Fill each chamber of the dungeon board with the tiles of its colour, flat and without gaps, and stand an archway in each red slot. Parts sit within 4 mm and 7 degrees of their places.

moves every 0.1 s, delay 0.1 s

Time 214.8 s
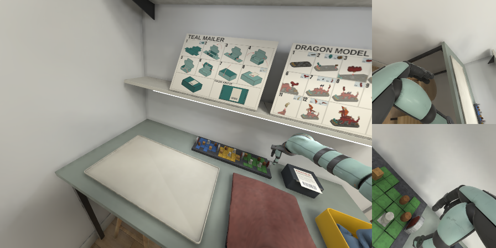C529 R631609373503600500540499592034t513507604i512572605m505537562e625555279 L430603198560485579566453441080t513510603i518411604m503410605e486586122 E467518

R486497469
R486498468
R487499469e507511472
R489499477e504513481
R492499485
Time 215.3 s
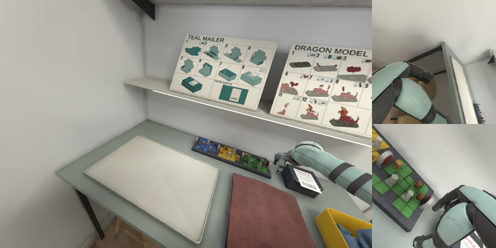C529 R625608357503600500540499592034t513507604i512572605m505537562e630559264 L430603198560485578566453441080t513510603i518411604m503410605e485586122 E467518

R496499492
hold
hold
hold
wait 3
R498498500
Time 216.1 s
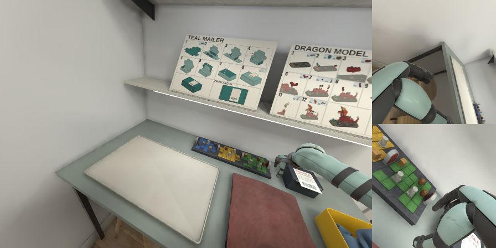C529 R623608354502600500540499592034t513507604i512572605m505537562e630560260 L430603198560485579566453441080t513510603i518411604m503410605e485586122 E467518

hold
hold
hold
hold
hold
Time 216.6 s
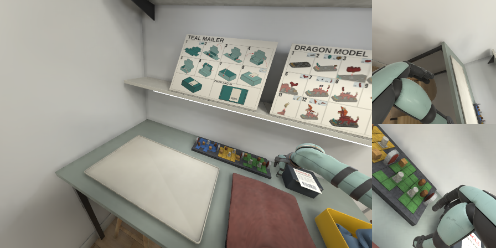C529 R623608354502600500540499592034t513507604i512572605m505537562e630560261 L430603198560485579566453441080t513510603i518411604m503410605e485586122 E467518

hold
hold
hold
hold
hold
